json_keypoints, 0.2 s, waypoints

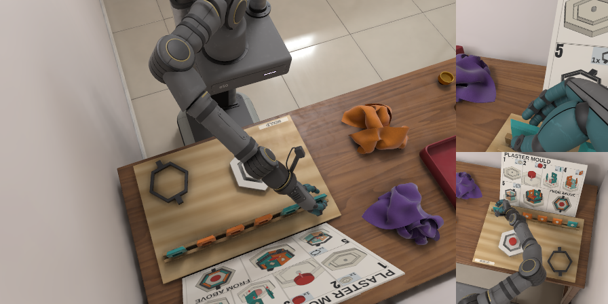R 597 88 65, -2 71 -71, 100 2 0, 22, tips 13 22 105, 18 56 105, 3 57 106. Base. Camera 729 -212 870, -39 12 -91, 32 95 -1
{"arm": {"points": [598.8, 3.0, 150.3, 575.9, 87.3, 65.4, 617.8, 88.2, 65.3], "thumb": [12.5, 22.0, 104.9], "index": [17.6, 56.3, 105.3], "middle": [3.5, 56.9, 105.6]}, "base": [0.0, 0.0, 0.000]}

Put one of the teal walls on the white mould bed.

{"arm": {"points": [598.0, 3.9, 150.9, 575.0, 88.2, 66.0, 616.8, 89.1, 65.9], "index": [17.5, 56.5, 105.3], "middle": [3.5, 56.8, 105.7]}, "base": [0.2, 0.0, 0.000]}
